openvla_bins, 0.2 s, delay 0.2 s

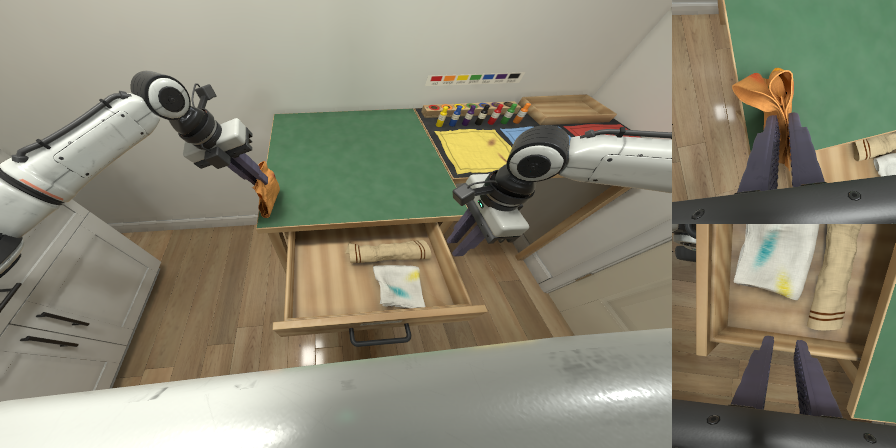R 285 51 529, 0 58 81, -7 -81 58, 24. L -199 -114 584, 30 34 89, 95 -24 -22, 12. Base. Head -6 54. Camera 1321, 0 -58 -81

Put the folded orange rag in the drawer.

128 128 128 128 128 128 48 128 128 127 128 127 129 18 128 128 128 128 128
